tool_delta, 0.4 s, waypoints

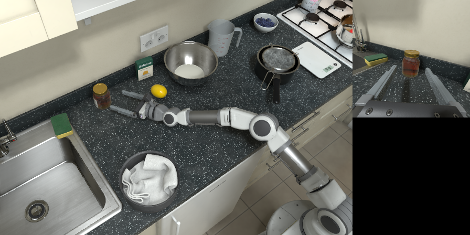R -188 988 818, -90 14 42, 43 0 90, 79. Camera 1059, 4 80 60, 100 -5 0

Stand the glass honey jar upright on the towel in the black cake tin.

R481499502
